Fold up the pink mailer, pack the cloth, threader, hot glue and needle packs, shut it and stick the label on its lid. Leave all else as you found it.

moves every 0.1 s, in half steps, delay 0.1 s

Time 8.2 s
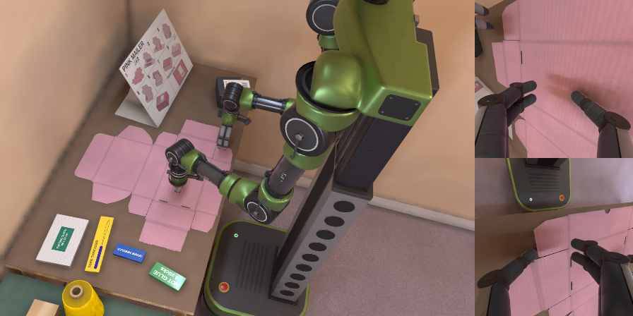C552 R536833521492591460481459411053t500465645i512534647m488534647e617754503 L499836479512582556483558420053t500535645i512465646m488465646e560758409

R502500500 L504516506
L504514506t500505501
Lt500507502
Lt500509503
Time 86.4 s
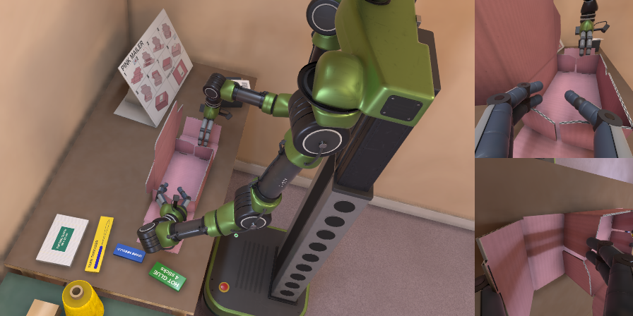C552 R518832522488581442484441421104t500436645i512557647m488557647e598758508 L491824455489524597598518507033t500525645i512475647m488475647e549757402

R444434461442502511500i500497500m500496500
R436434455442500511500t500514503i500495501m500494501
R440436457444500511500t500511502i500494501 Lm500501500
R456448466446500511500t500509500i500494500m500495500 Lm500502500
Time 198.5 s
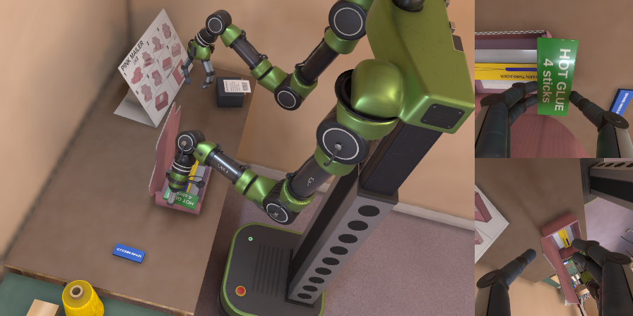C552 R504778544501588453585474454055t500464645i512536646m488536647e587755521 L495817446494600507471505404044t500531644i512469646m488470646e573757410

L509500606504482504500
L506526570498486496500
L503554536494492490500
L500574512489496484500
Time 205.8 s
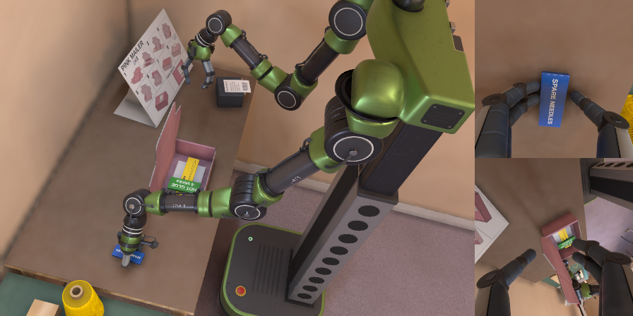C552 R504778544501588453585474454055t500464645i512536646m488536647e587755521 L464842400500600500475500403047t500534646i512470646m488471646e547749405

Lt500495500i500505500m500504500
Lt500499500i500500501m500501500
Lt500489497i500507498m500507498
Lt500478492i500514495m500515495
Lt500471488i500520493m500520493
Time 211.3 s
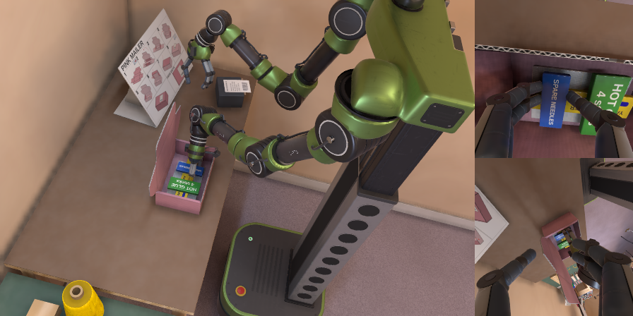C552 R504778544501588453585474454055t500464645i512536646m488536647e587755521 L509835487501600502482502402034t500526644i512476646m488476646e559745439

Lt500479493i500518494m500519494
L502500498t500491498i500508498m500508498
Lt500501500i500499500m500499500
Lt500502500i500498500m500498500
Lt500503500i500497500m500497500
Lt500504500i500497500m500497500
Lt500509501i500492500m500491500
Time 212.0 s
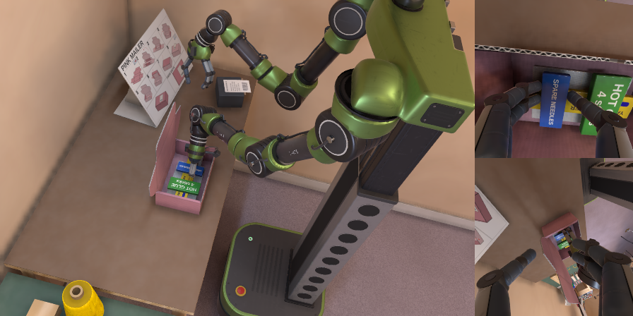C552 R504778544501588453585474454055t500464645i512536646m488536647e587755521 L509835487501600502482502402038t500529644i512473646m488473646e559745439

Lt500510501
Lt500510501i500494500
Lt500509501
hold
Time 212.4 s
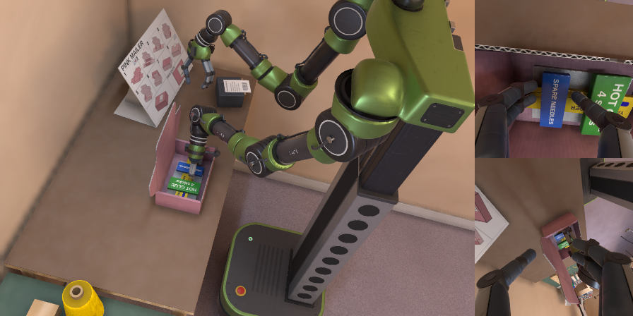C552 R504778544501588453585474454055t500464645i512536646m488536647e587755521 L509835487500600502482502402053t500536645i512467646m488466646e559745439

L502502496500500500500t500505501
hold
L502500496t500502501
L502498496
L502486496t500500501
L502470498t500499500
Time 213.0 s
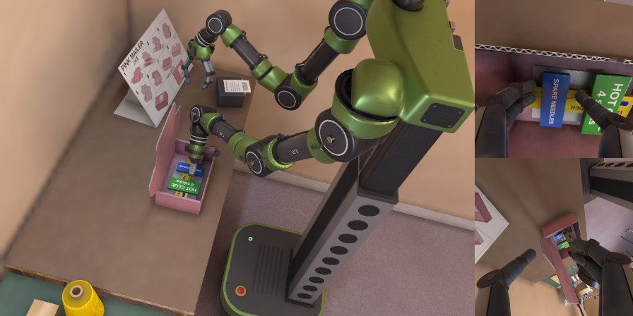C552 R504778544501588453585474454055t500464645i512536646m488536647e587755521 L509834487500600501482501402060t500542646i512465646m488464646e559745439

L500444498508500506500t500497499
L502424498516500513500t500496499
L504414496525500523500t500496499
L506410492531500529500
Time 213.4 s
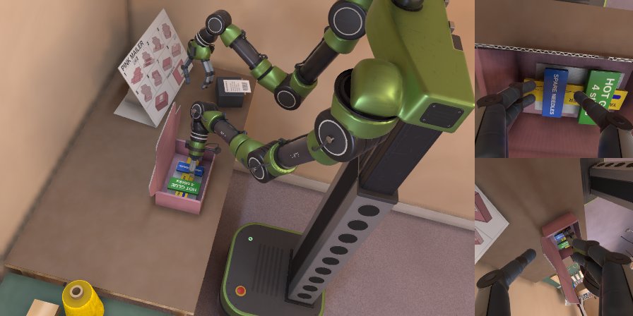C552 R504778544501588453585474454055t500464645i512536646m488536647e587755521 L509829487499600503482503402059t500540646i512465646m488464646e562748434

R498498490 L495414472529512523500t500499500
R491498484 L480418451522528511500
R483498475 L462418425516544501500
R477498469 L453416409512554498500
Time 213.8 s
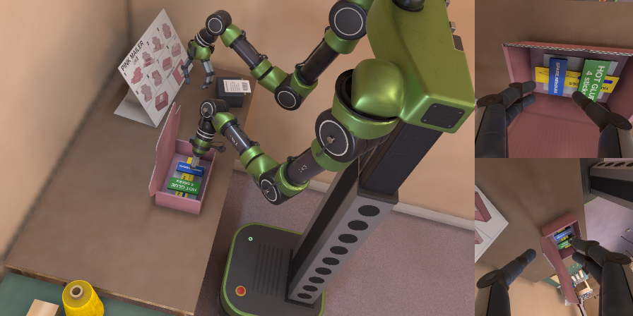C552 R503778543501588453585474454055t500464645i512536646m488536647e587755520 L508814484487597520476516404056t500537645i512465646m488464646e572755421

R473498463 L449412400512560500500
R469496457 L449410396512562502500
R469496455 L449410394512564504500
R469496455 L449410394512564504500
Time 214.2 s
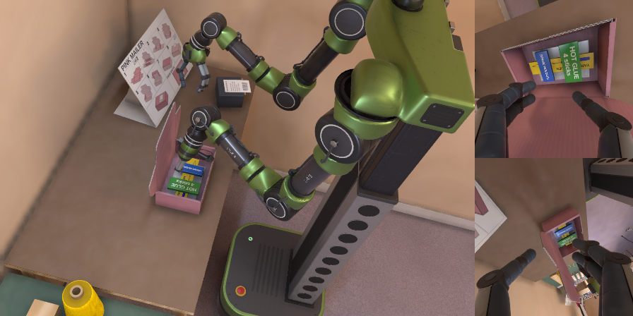C552 R499778538502588453585474454055t500464645i512536646m488536647e585755520 L500801470496595530448523418056t500537645i512465646m488464646e575757411

R471498457 L443414394514566506500
R473498461 L435418396516568505500
R477498465 L423428400518570509500
R479498469 L411440407518570511500
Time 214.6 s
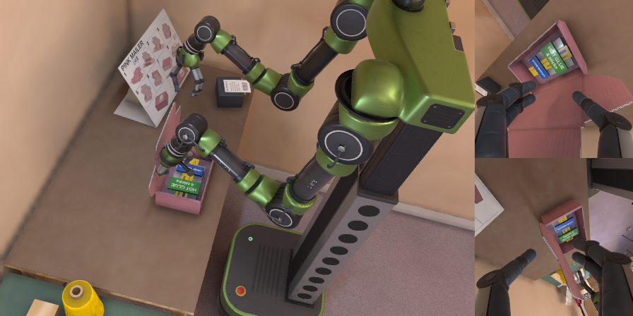C552 R494778531502588453585474454055t500464645i512536646m488536647e583755519 L491787454506593537422528443056t500537645i512465646m488464646e575758406

R481498473 L411456419518564511500
R485498476500500502500 L418470435516556511500
R489498482 L443482456512538510500
L469490475
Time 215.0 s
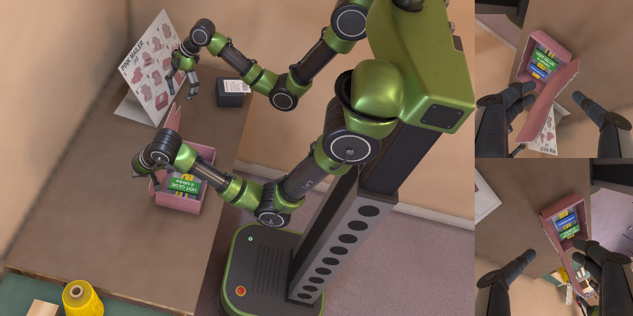C552 R490778527501588453585474454055t500464645i512536646m488536647e581754518 L478779441517589543407528478056t500537645i512465646m488464646e564755405

hold
hold
L504498500500500500500
hold
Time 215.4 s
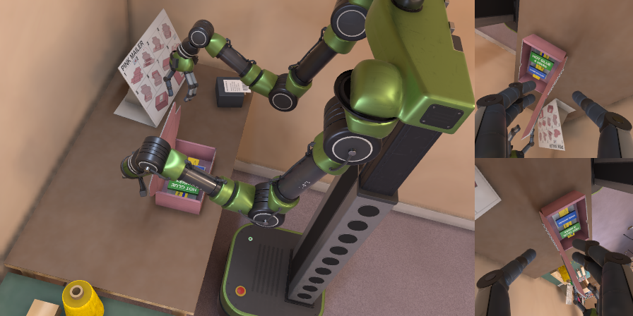C552 R490778525501588453585474454055t500464645i512536646m488536647e581754517 L473778438518588544404526487056t500537645i512465646m488464646e561755404

hold
R502518492t500505500i500495500m500495500 L502518506500502502500t500495500i500505500m500505500
R503538484500502502500 L502538512
R503558478t500505500i500495500m500495500 L507560518t500495500
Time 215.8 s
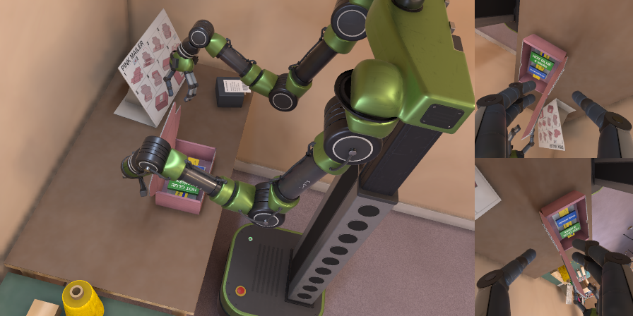C552 R489778525501588453585475454054t500464646i512535646m488535647e581754517 L473778438518588544404526487054t500536645i512465646m488465646e561755404

R503568478t500505500i500495500m500495500 L507568520t500495500i500504500m500504500
R501570480t500505500i500495500m500495500 L507570518t500495500i500504500m500504500
R499564482t500505500i500495500m500495500 L505564516t500495500i500504500m500504500
R500552486t500505500i500495500m500495500 L504554512t500495500i500504500m500504500
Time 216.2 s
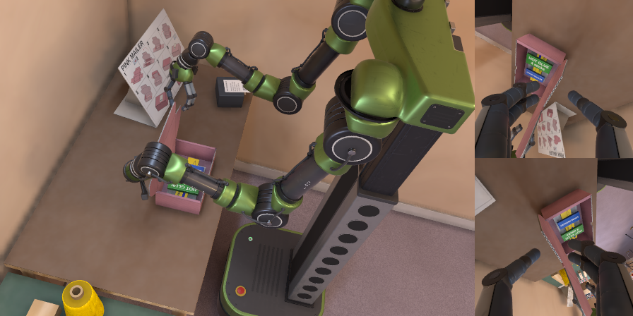C552 R490788522500588453585475453041t500471646i512529647m488528647e585755515 L474788441518588544404525488042t500530645i512471646m488470646e564755404

R502538490t500505500i500495500m500495500 L504538508t500495500i500504500m500504500
R502522496t500505500i500495500m500495500 L504522504t500495500i500504500m500504500
Rt500505500i500495500m500495500 Lt500495500i500504500m500504500
R504502498t500505500i500495500m500495500 L504502500t500495500i500504500m500504500
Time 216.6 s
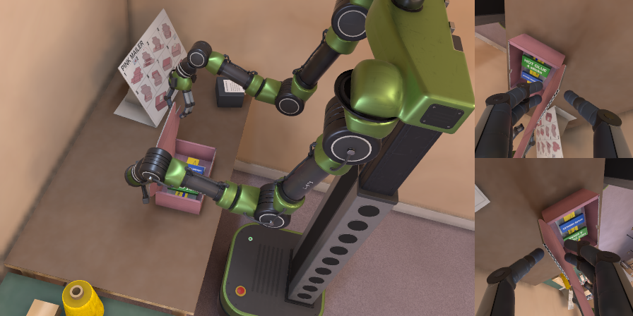C552 R489795520500588453585475453029t500477646i512523646m488523647e586756514 L474796443518588544404526488032t500524645i512476646m488475646e565756404

Rt500505500i500495500m500495500 L504498498t500495500i500504500m500504500
R506498498t500505500i500495500m500495500 L506498498t500495500i500504500m500504500
R508498498t500505500i500495500m500495500 L508498498t500495500i500504500m500504500
R510498498t500505500i500495500m500495500 L508498498t500495500i500504500m500504500
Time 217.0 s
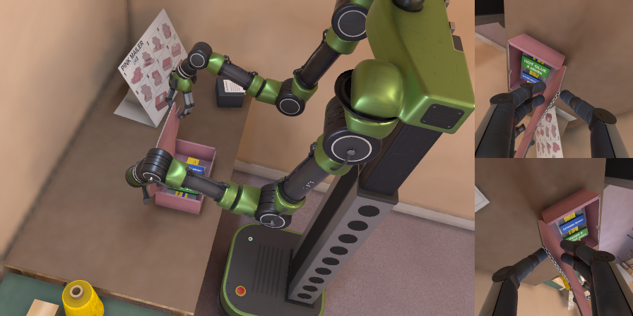C552 R490796520500588453585475453017t500483646i512517646m488517647e587756514 L475796443518588544404525488021t500518645i512480646m488480646e566756404

R510498498t500505500i500495500m500495500 L510498500t500495500i500504500m500504500
R510498498t500505500i500495500m500495500 L510498500t500495500i500504500m500504500
R510500496t500501500i500495500m500495500 L512500500t500495500i500504500m500504500
R510500496500504500500i500495500m500499500 L510500500500496500500t500495500i500504500m500504500
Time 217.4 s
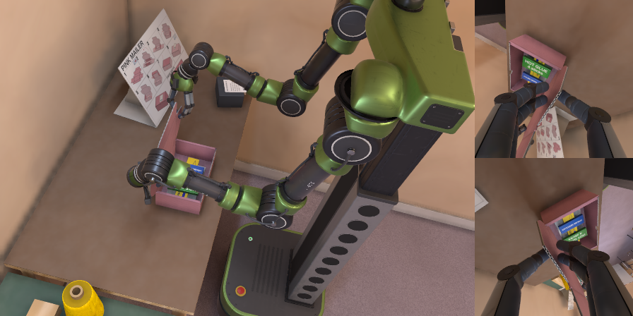C552 R491796520500588453585475453007t500488646i512512647m488512647e588756514 L476796442518588544404525488010t500512645i512485646m488484646e567756404

R510500496500510500500i500495500m500500499 L512500500500490500500t500501500i500504500m500504500
R514498494500522500500t500502499i500499500m500498499 L514498500500478502500i500504500m500499500
R516498491502534500500t500512495i500494497m500490496 L518498501500464502500i500504500m500499500
R520498489502544500500t500521489i500487493m500482493 L520498501500456500500i500504500
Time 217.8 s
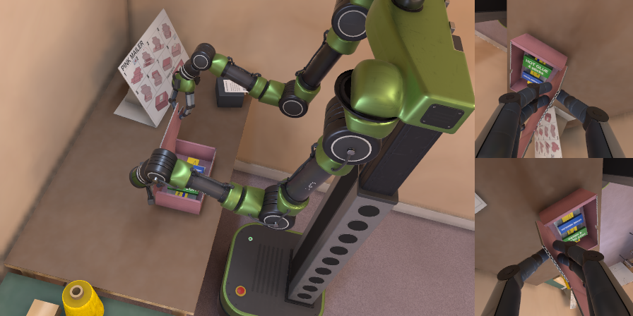C552 R492796519498588453583475449005t500487646i512507647m488512647e590757513 L477796442516588544405525484006t500511646i512489646m488487647e569757403

R520498489502550502500t500527484i500482490m500477489 L522498503500450500500i500504500
R518496487500552502500t500524486i500486492m500476488 L522498503500450500500i500504500
R516498487500552500500 L520500505500448500500t500491496i500504498m500506498
R516498485500552500500 L520500507500450500500t500483492i500509495m500512495
